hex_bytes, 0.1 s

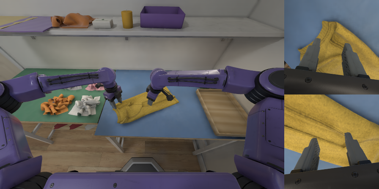R 63 484 360, -7 99 14, -50 9 -86, 50. L -158 499 340, 5 99 -11, 50 7 86, 44. Base. Head 0 50. Camera 556, 0 77 64, 100 0 0

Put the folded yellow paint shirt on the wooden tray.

7DF87480880F7D28AE77A8138138068107E38CB893800800800800800
